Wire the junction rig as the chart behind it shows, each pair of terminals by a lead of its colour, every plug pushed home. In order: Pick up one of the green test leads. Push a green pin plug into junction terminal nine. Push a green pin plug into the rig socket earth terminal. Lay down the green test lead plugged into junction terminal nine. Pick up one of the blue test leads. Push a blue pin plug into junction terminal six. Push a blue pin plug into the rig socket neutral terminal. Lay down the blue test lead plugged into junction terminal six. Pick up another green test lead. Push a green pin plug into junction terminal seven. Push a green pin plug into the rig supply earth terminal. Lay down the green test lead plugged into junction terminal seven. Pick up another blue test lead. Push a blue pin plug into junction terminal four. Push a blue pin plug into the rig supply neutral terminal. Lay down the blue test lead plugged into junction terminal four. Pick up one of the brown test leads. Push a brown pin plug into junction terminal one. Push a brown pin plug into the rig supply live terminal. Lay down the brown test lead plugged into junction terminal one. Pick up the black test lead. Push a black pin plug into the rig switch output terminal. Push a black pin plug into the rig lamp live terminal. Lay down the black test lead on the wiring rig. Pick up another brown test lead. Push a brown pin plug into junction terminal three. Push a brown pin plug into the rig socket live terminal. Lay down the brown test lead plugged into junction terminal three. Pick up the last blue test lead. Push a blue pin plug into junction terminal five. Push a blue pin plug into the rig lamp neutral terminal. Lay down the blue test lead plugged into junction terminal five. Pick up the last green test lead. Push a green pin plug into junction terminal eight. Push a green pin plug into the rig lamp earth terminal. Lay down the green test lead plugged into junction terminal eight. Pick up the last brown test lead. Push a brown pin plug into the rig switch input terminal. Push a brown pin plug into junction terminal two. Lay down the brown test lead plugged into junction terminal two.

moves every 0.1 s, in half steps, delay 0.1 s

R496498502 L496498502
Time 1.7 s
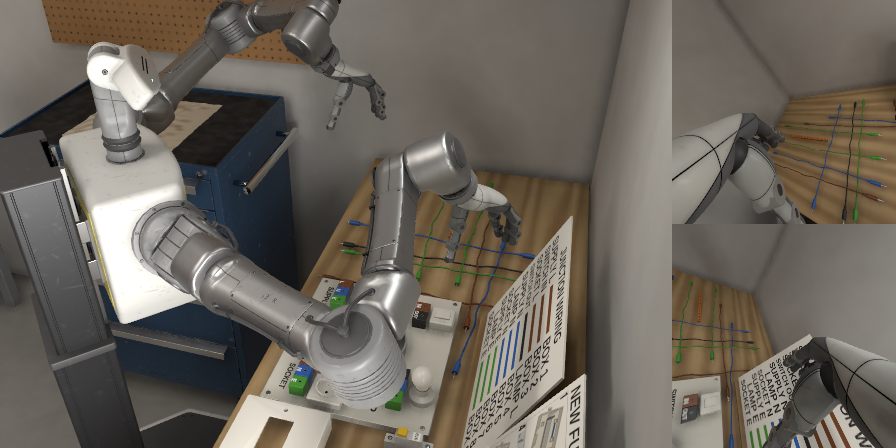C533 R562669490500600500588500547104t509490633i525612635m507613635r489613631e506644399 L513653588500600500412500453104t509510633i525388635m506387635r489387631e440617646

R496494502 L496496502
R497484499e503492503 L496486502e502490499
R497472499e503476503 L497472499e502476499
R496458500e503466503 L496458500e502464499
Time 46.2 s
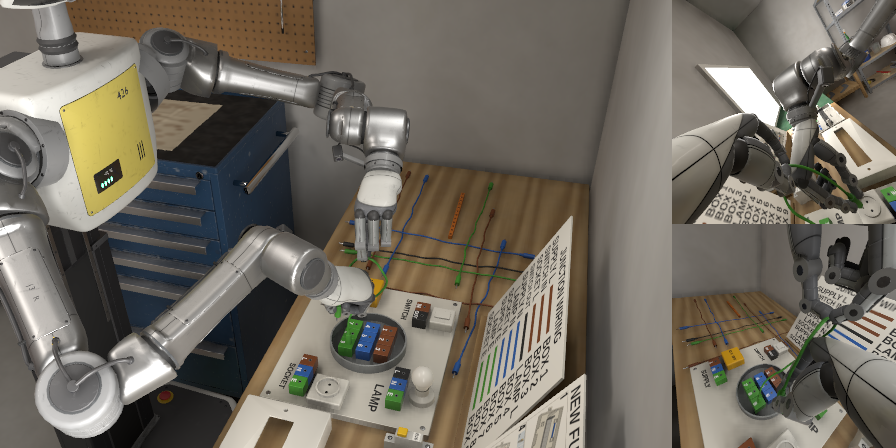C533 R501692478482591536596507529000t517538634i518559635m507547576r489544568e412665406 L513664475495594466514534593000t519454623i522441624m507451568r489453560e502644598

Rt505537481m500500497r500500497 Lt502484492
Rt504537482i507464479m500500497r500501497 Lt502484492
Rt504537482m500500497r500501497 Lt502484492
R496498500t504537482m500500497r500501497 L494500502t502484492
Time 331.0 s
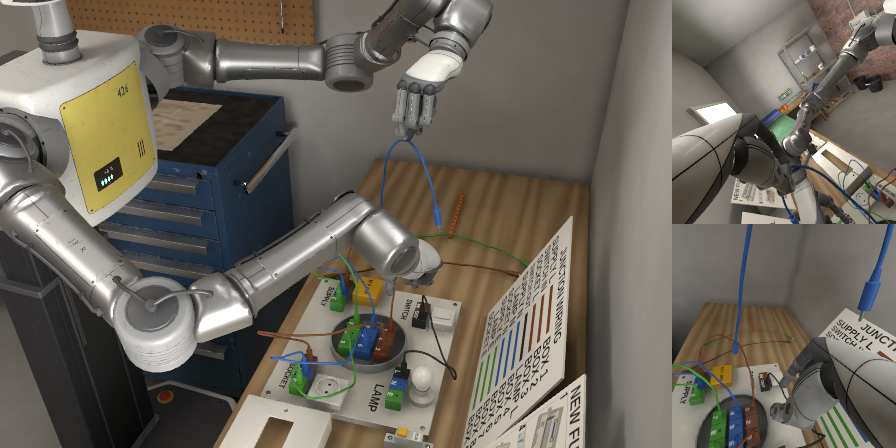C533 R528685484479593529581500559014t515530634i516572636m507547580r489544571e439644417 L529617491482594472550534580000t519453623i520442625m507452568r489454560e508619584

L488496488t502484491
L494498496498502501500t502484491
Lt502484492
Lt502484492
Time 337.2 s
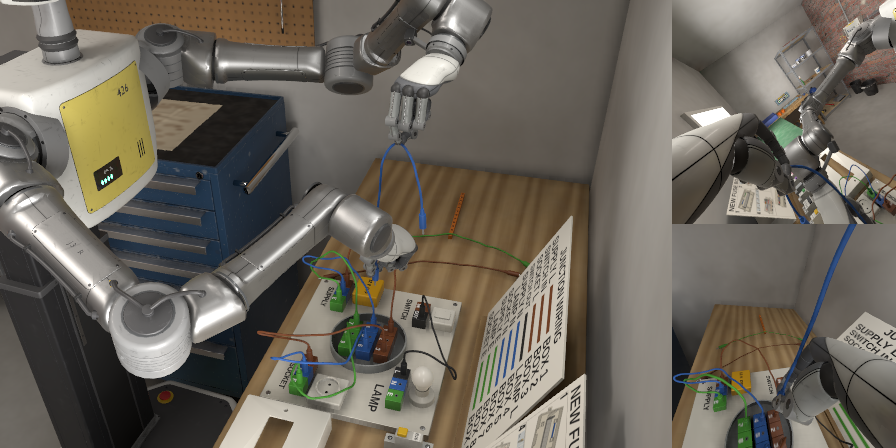C533 R518685495477593529580501560000t517538634i518559636m507548573r489544564e437646416 L528617489481594471551535579000t519453623i520442625m507452568r489454560e508619583

R496500500500508500500t504537482m500500497r500501497 L488506514t502484492
R494504501499516498500t504537482m500500497r500501497 L482516525t502484492
R489510500499526498500t504537481m500500497 L472530542t502484491e495532550
R487512501499534498500t504537481m500501498r500501499 L464542554t502484491e492538564
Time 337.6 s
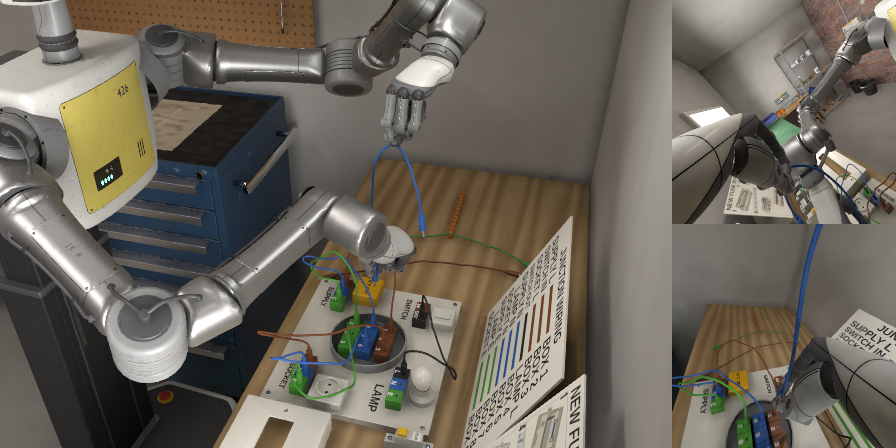C533 R518686495481593531586501551000t517538634i518559636m507548569r489545561e435648414 L525621494481594471551534579000t519453623i520442625m507452568r489454560e507623589

R487516501499536498500t504537481m500501498r500501499 L460548560t502484491
R489520500499538498500t504537482 L462552560t502484492
R489526500499538498500t504537482 L464558559t502484492
R491530499501538497500t504537482 L464562559t502484491
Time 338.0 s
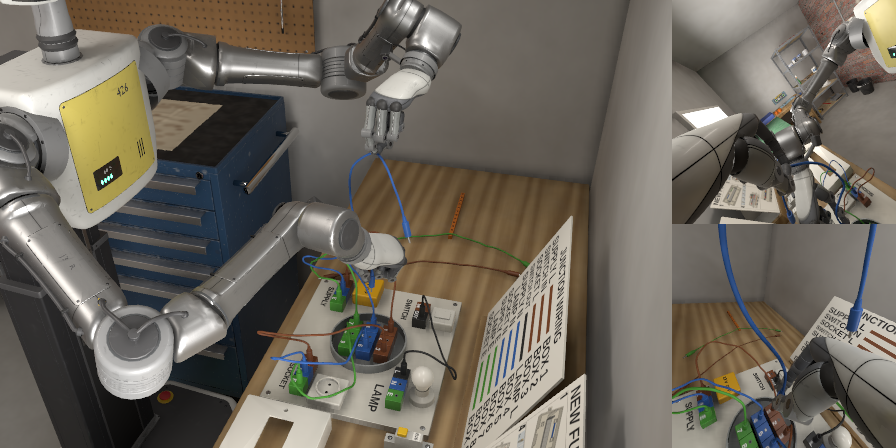C533 R516690495491594534597500526000t517538634i518559636m507549568r489546560e429656414 L517632506481594471551534579000t519453623i520442625m507452568r489454560e504633605

R492538501501536497500t504537481 L464570559t502484491
R492548501499536498500t504537482 L465580556t502484491
R492560501499538498500t504537482 L472586547t502484492
R494568502499538498500t504537482 L480586535t502484492
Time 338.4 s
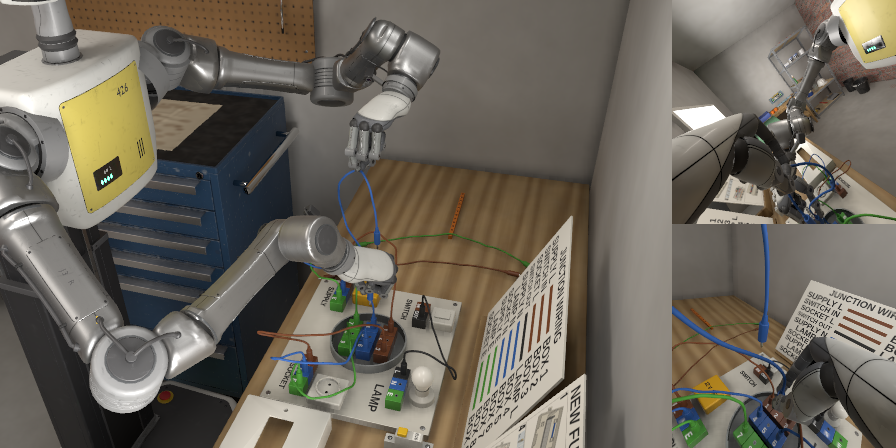C533 R516700495501594535600499499000t517538634i518559636m507549568r489546560e423669419 L511648517481594471551535579000t519453623i520442625m507452568r489454560e497644618

R494566501499534498500t504537482 L490574517t502484491
R496558500499528498500t504537482e478548535 L495560504t502484491
R496542500499520498500t504537482e487532525 L497540497t502484491
R497526499499514498500t504537482 L497524497t502484492
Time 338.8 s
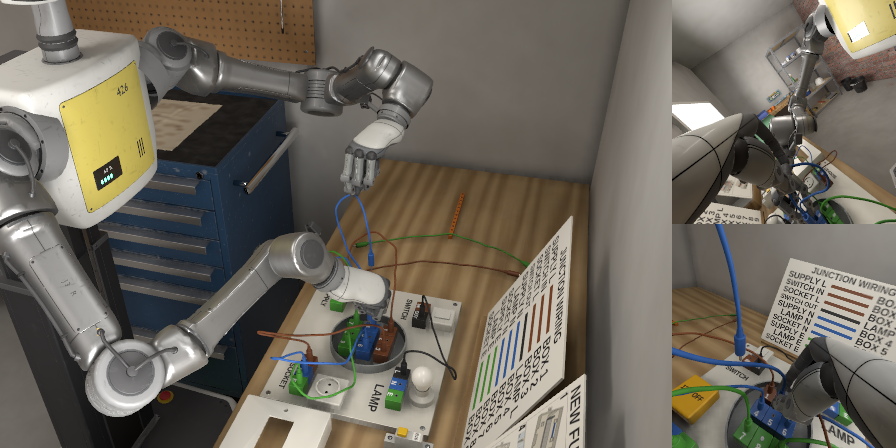C533 R516712496509593534598498479000t517538634i518559636m507549568r489546560e419680426 L510661520481594471551535578000t519453623i520442625m507452568r489454560e492652622

R497510499t504537482 Lt502484492
Rt504537482 L497500499t502484491
Rt504537482 Lt502484491
Rt504537482 L497498499t502484491
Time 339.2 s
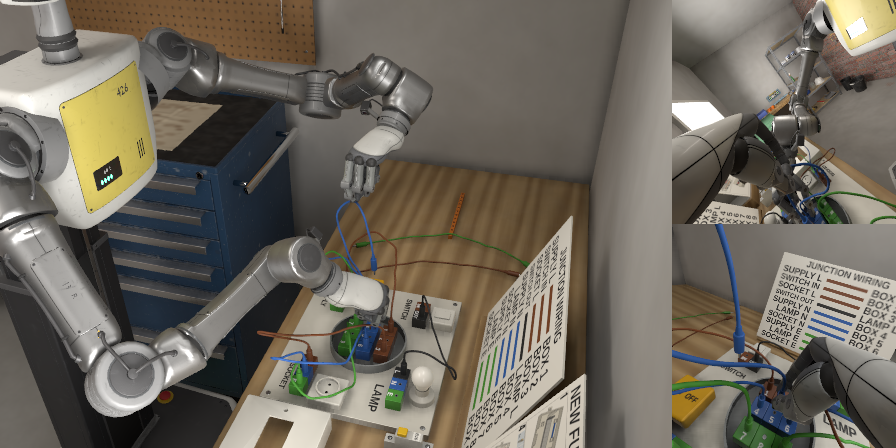C533 R516713496511594534597497476000t517538634i518559636m507549568r489546560e418681427 L510663520481594471551535578000t519453623i520442625m507452568r489454560e492652622

Rt504537482 Lt502484492
Rt504537482 Lt502484492
Rt504537482 Lt502484491
R499498498t504537482 Lt502484491
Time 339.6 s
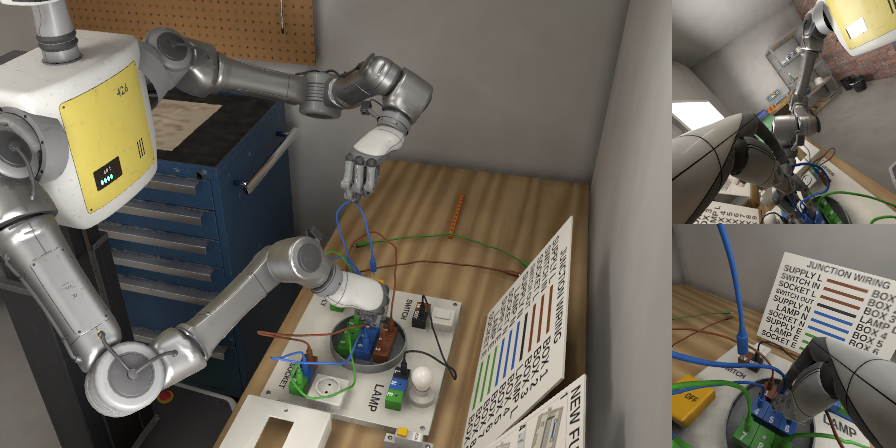C533 R516713496511594534597497476000t517538634i518559636m507549568r489546560e418681427 L510663520481594471551535578000t519453623i520442625m507452568r489454560e492652622

Rt504537482 L497498497t502484491
Rt504537482 Lt502484492
Rt504537482 Lt502484492
Rt504537482 Lt502484491
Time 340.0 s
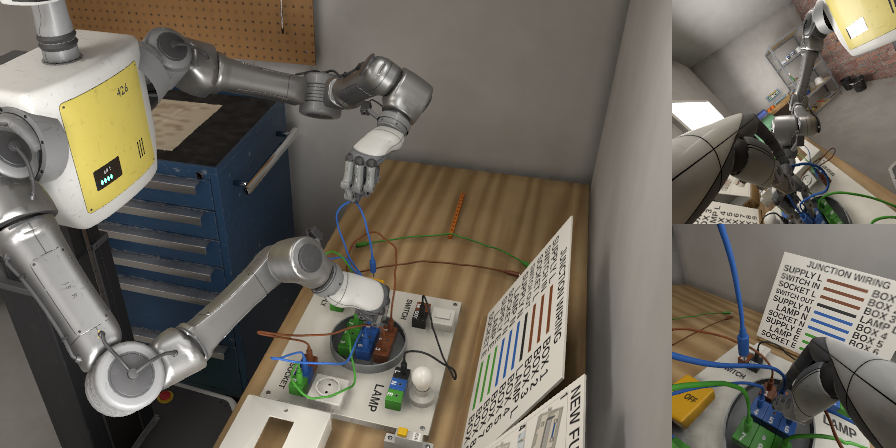C533 R516713495511594534597497476000t517538634i518559636m507549568r489546560e418681427 L510663519481594471551535579000t519453623i520442625m507452568r489454560e492652621

Rt504537482 Lt502484491
Rt504537482 Lt502484491
R496504500t504537482 Lt502484492
R495512498t504537482 Lt502484492
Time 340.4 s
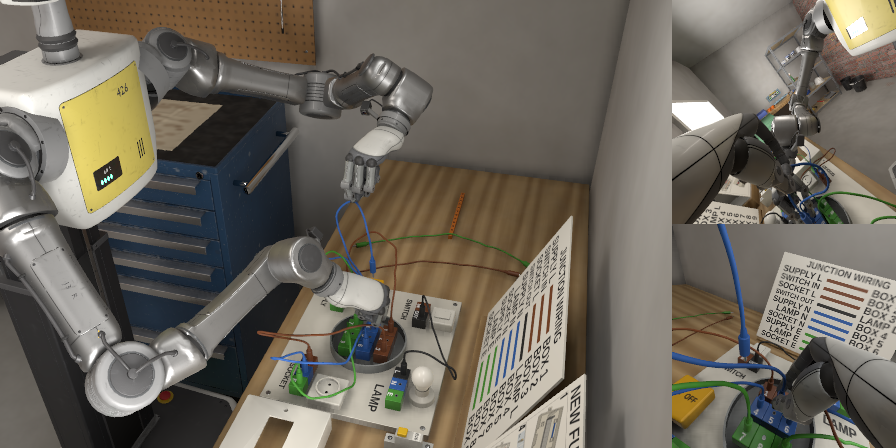C533 R516714495511594534597497476000t517538634i518559636m507549568r489546560e418681427 L510663519481594471551535578000t519453623i520442625m507452568r489454560e492652621

R495518498t504537482 Lt502484491
R496520500t505538481i508462478 Lt502484491
R496518502t505538481 Lt502484491
R498516501t505538481 Lt502484492
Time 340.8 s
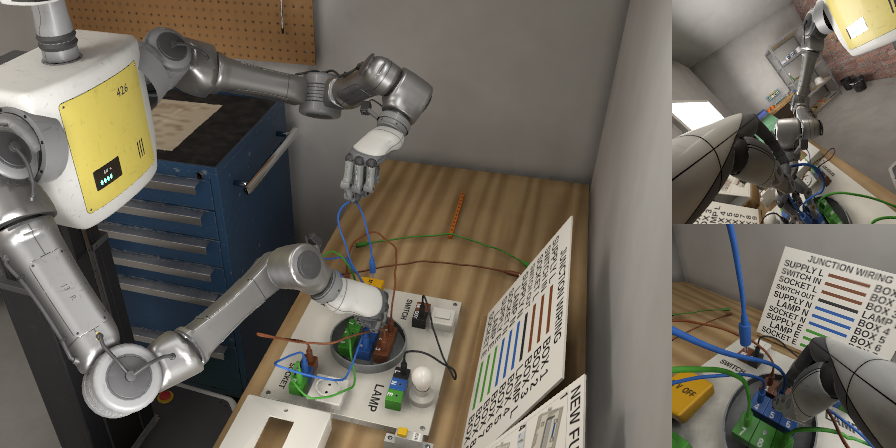C533 R515718495511594534597497476000t517539634i518559636m507549568r489546560e416683428 L510663519481594471551535578000t519453623i520442625m507452568r489454560e492652621

R497514499t505538481i508461477 Lt502484492
R497512499t505538481 Lt502484491
R497508499t505538481 Lt502484491
Rt505537481 Lt502484491
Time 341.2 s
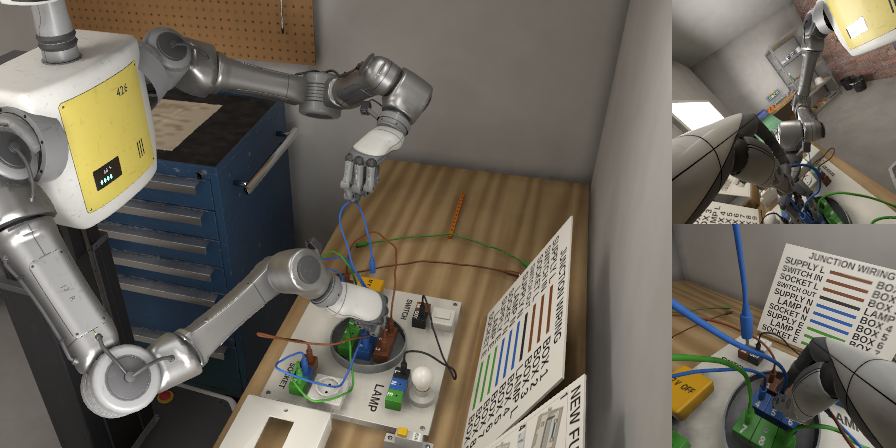C533 R515720495511594534597497476000t517539634i518560636m507549567r489546559e416684429 L510663519481594471551535578000t519453623i520442625m507452568r489454560e492652621

Rt505537481 Lt502484492
Rt505537481 Lt502484492
R497506499t505537481 Lt502484491
Rt505537481 Lt502484491
R497510499t505537481 Lt502484491
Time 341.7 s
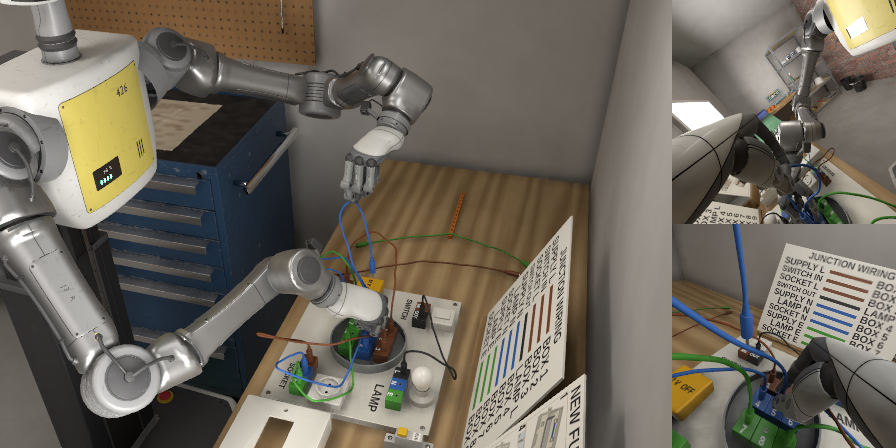C533 R515720495511594534597497476000t517539634i518560636m507549567r489546559e416684429 L510663519481594471551535578000t519453623i520442625m507452568r489454560e492652621

Rt505537481 Lt502484492
Rt505537481 Lt502484492
Rt505537481 Lt502484491
Rt505537481 Lt502484491
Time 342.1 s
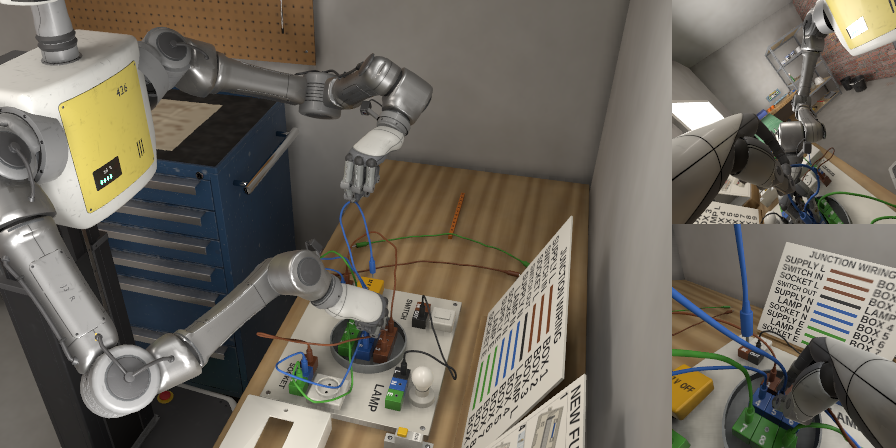C533 R515720495511594534597497476000t517539634i518560636m507549567r489546559e415684429 L510663519481594471551535578000t519453623i520442625m507452568r489454560e492652621

Rt505537481 Lt502484491
R497504497t505539480i508459476 Lt502484492
R497508497t506540479i509458474 Lt502484492
R495512498t505540479i509457474 Lt502484491
R495518498t505540478 Lt502484491
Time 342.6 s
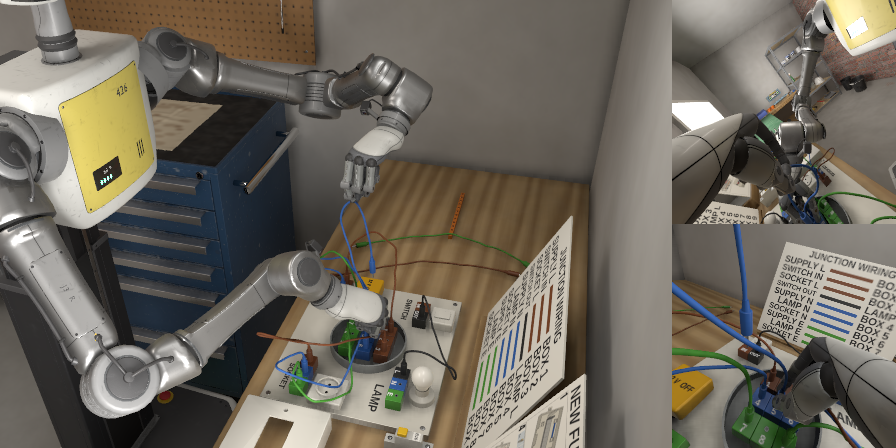C533 R515721495511593534597497476000t517540634i518560636m507549567r489546560e415684429 L510663519481594471551535578000t519453623i520442625m507452568r489454560e492652621

R495522498t505540478 Lt502484491
R495526498t505540478i509456473 Lt502484492
R494530496t505539479 Lt502484492
R494528496t505539479 Lt502484491
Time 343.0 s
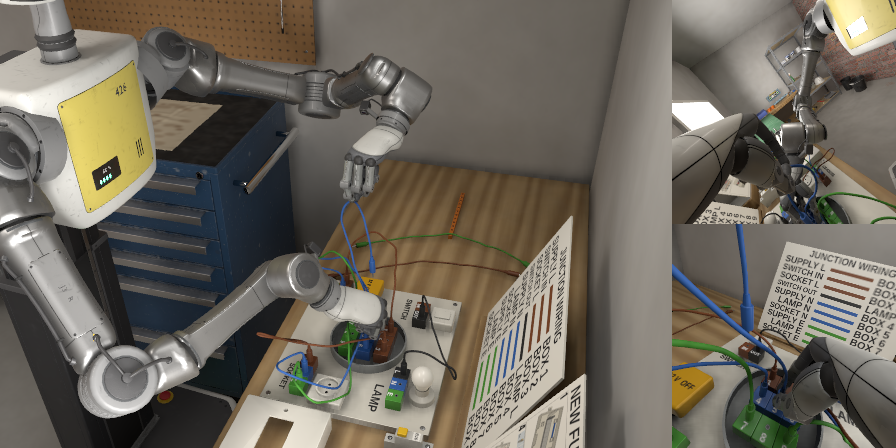C533 R515722495512593534597496476000t517541633i518561636m507549567r489546559e414685430 L510663520481594471551535578000t519453623i520442625m507452568r489454560e492652621

Rt505539479 Lt502484491
Rt505539479 Lt502484491
Rt505539479 Lt502484492
Rt505537481i509458475 Lt502484492
R497514497t503530487i506464482 Lt502484491
R497504499t502522491i505472487r500501500 Lt502484491
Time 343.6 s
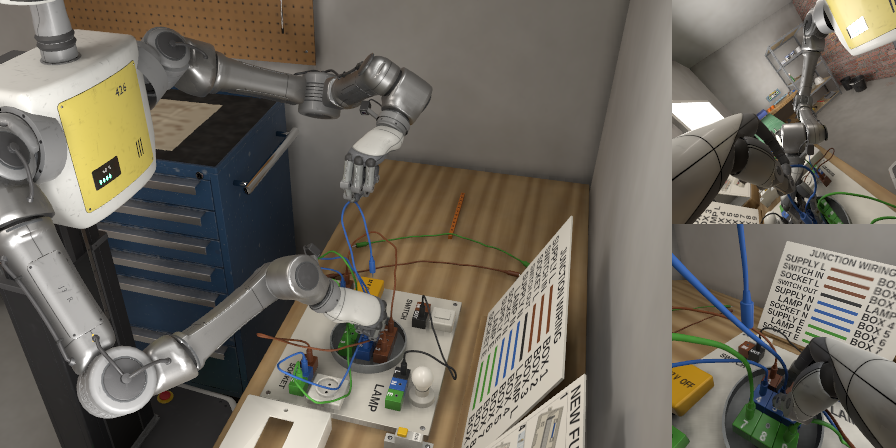C533 R515722495512593534597496476000t517540633i518561636m507549567r489546559e414685430 L510663520481594471551535578000t519453623i520442625m507452568r489454560e492652621

R499500498t501515495i503479492e507492497 Lt502484491
R499498498t501513496i502483494e507490497 Lt502484492
R499494498t501511497i503486495r500500501 Lt502484492
Rt501510497i502488496 Lt502484491
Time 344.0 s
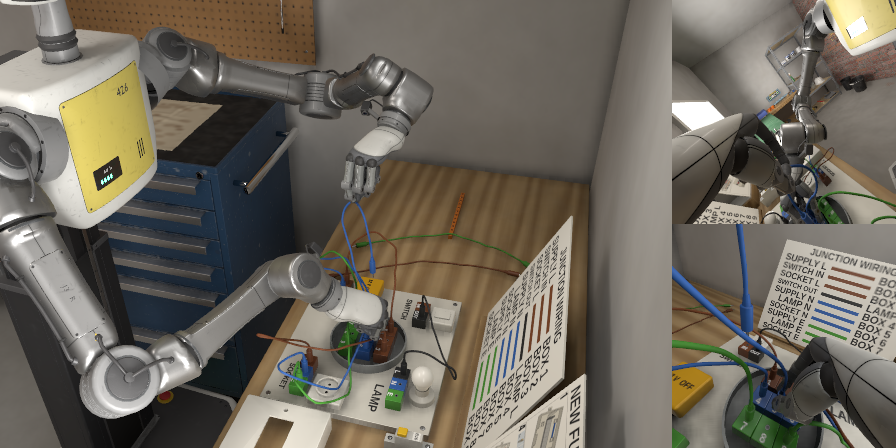C533 R515722495511594534597497476000t516538634i517560636m507549567r489547559e415684429 L510663519481594471551535578000t519453623i520442625m507452568r489454560e492652621

R497494499t501509498i502489497m500500501r500499501 Lt502484491
Rt501508498i501490497r500499502 Lt502484491
Rt501507498i501491497m500499502 Lt502484492
Rt501507498m500499503r500499503 Lt502484492
Rt501507498m500499503r500499503 Lt502484491
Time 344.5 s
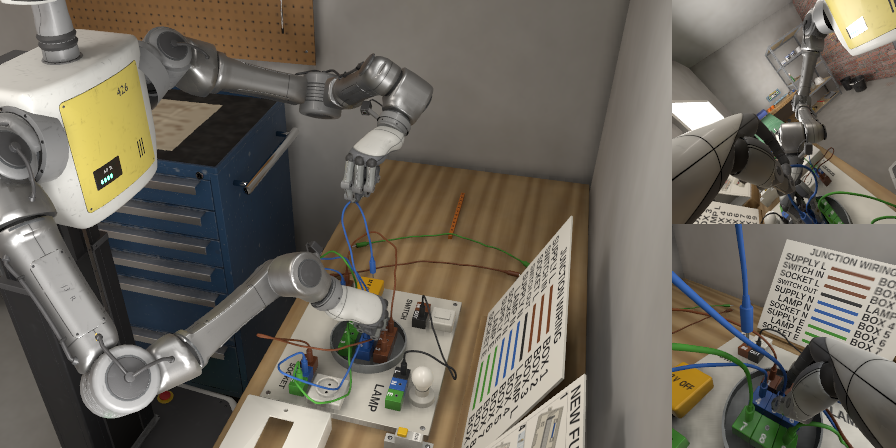C533 R515722495511594534597497476001t516537635i517560637m507548569r489546561e415684429 L510663519481594471551535578000t519453623i520442625m507452568r489454560e492652621

Rm500500503r500499503 Lt502484491
Rt501506499 Lt502484491
R497494499i502492498m500500502r500500502 Lt502484492
Rr500500502 Lt502484492
Ri501492498r500500502 Lt502484491
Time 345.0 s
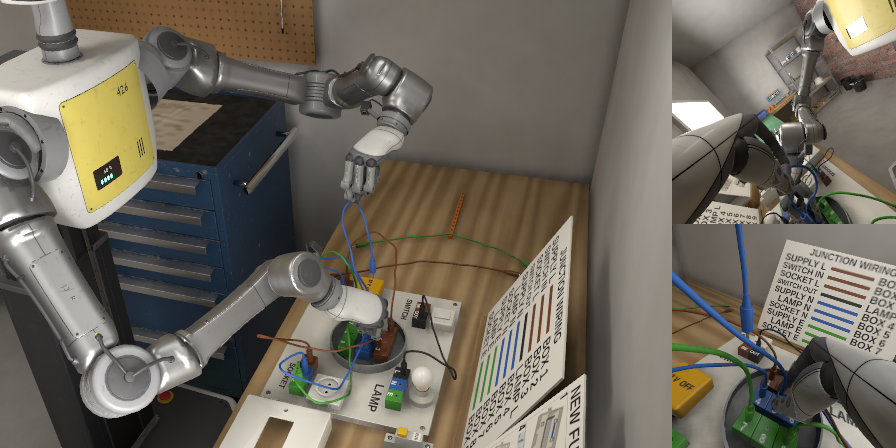C533 R515721495511594533597497476001t516537635i518561637m507547573r489545564e415684429 L510663519481594471551535578000t519453623i520442625m507452568r489454560e492652621

Rm500500501 Lt502484491
Ri501491497r500500502 Lt502484491
Lt502484492
Rm500500501 Lt502484492
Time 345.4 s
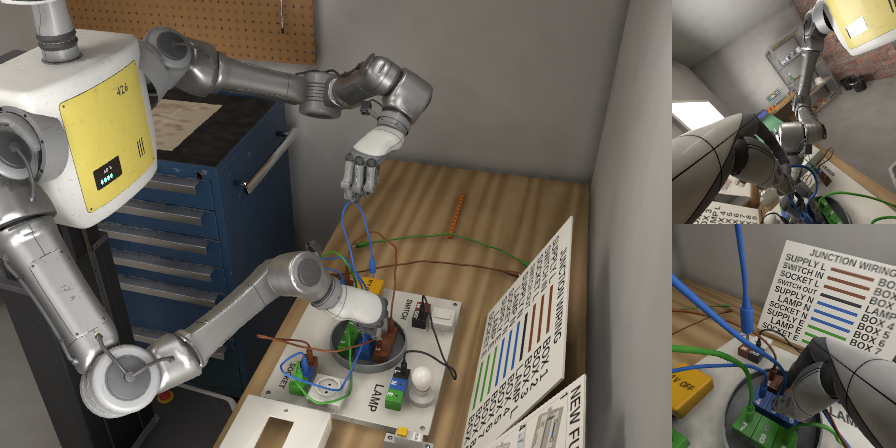C533 R515721495511594534597497476001t516537635i517561637m507547574r489544565e415684429 L510663519481594471551535578000t519453623i520442625m507452568r489454560e492652621

Lt502484491
Lt502484491
R497496499t501505498i501494498m500500501r500500502 Lt502484491
R497494499t500499499i500502499m500500503r500499504 Lt502484492
R497486493t499494499i499509499m500500505r500499505 Lt502484492
R496474484t499493500i499510499m500500505r500500505 Lt502484491
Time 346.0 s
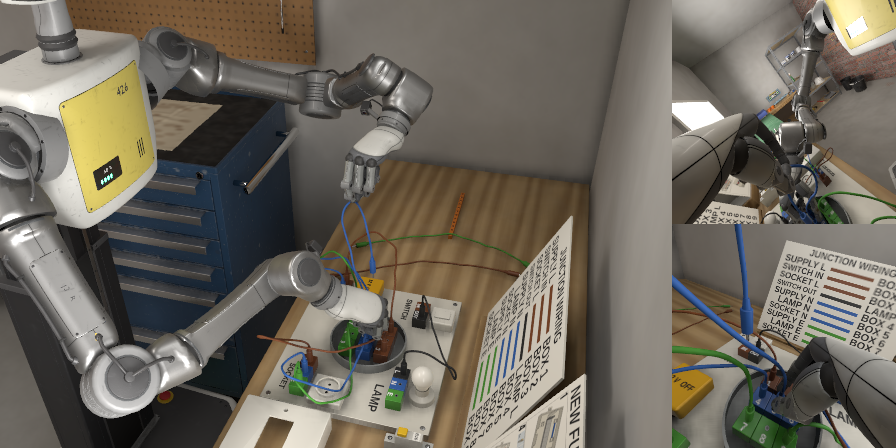C533 R515720495511594534597497476004t516535634i518563636m507547577r490543568e415684429 L510663519481594471551535578000t519453623i520442625m507452568r489454560e492652621

R495450472500492500500t499494500i499509499r500500504 L498498494t502484491
R492426462501480502500i499504500m500500502r500500501 L500496489t502484491
R493412453501470502500t500499500e516418421 L499494477t502484492
R495414448501464502500m499500500 L498494464t502484492
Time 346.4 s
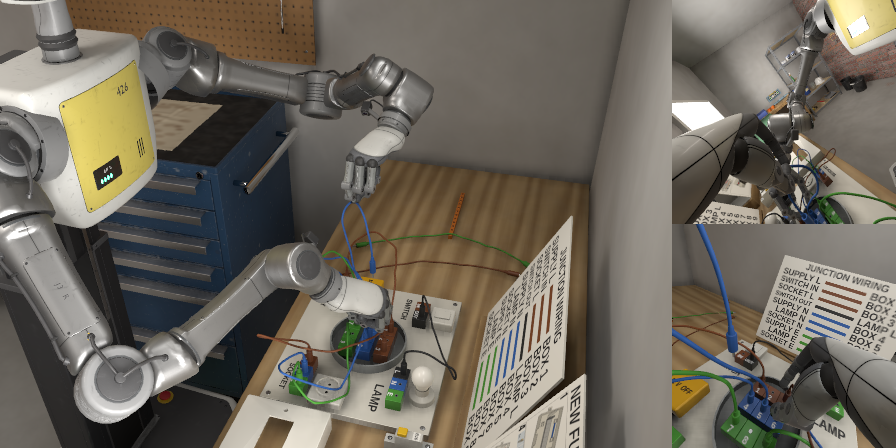C533 R514707488507594535599497487013t515530634i516572635m507547581r490543571e417674418 L510662517481594471551535578000t519453623i520442625m507452568r489454560e493652619

R497428442499460503500m500500499 L497494451t502484491
R499442437500460504500 L494492440t502484491
R501456436502462504500 L487494434t502484491
R501468441501466502500 L480496432t502484492
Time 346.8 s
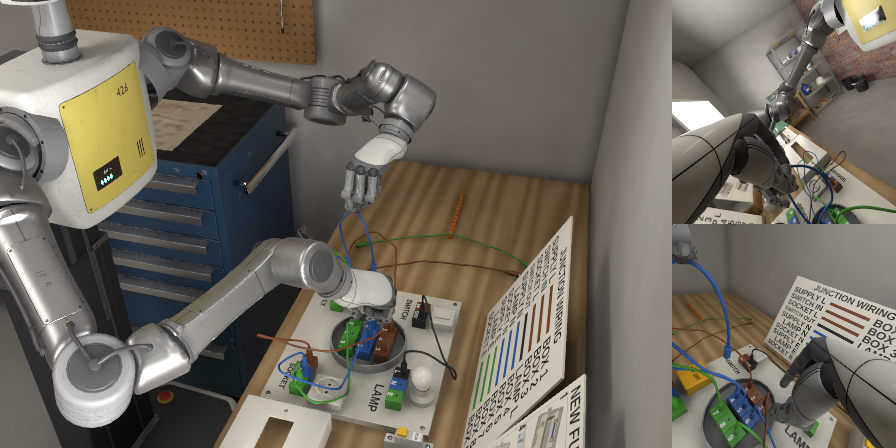C533 R514695476495594535599500515013t515529634i516572636m507547580r490543571e418655404 L510661506480594472551534579000t519453623i520442625m507452568r489454560e496652610

R500478454501474502500 L473500437t502484492
R500486470501484502500 L471502443t502484491e509500459
R498492486 L472504455t502484491e506500467
R498496496500498500500 L474502465t502484491e502506473
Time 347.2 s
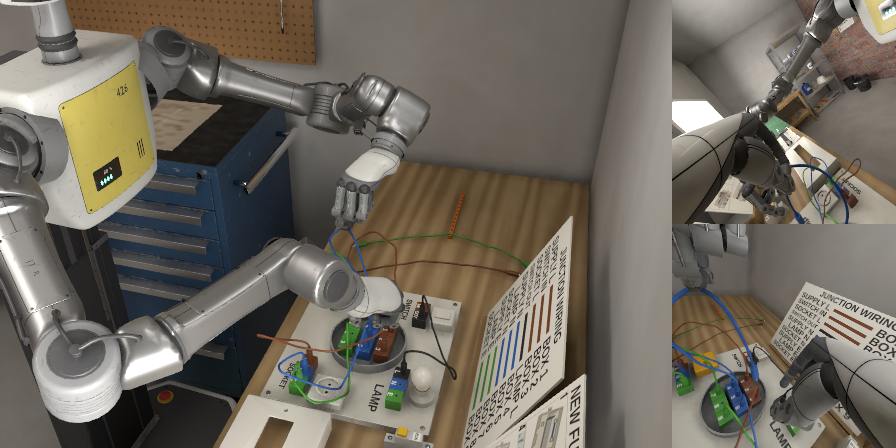C533 R514692469490593534596500528013t515529634i516572636m507547580r490543571e418647400 L504662493480594472552534579000t519453623i520442625m507452568r489454560e498652601

L480502478t502484492
L486500487t502484492
L491500495t502484491
Lt502484491
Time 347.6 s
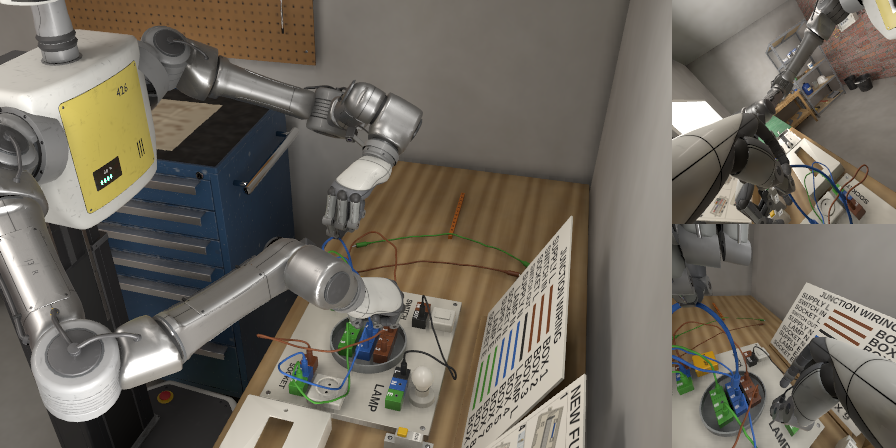C533 R514692469490593534596500528013t515529634i516572636m507547580r490543571e418647400 L502663490481594472552534579000t519453623i520442625m507452568r489454560e498653599

Lt502484491
Lt502484492
Lt502484492
Lt502484491
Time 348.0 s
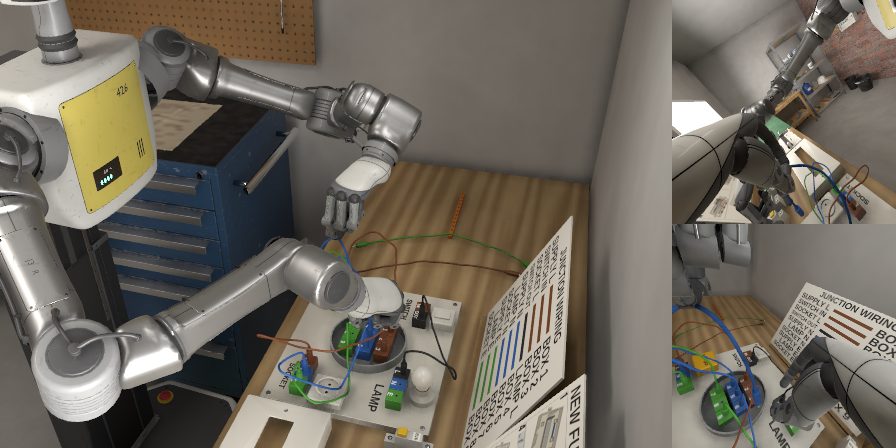C533 R514692469490593534596500528013t515529634i516572636m507547580r490543571e418647400 L502663490481594471551534578000t519453623i520442625m507452568r489454560e498653599

Lt502484491
R499500503 L499498503t502484491
Lt502484492
L499498503t502484492
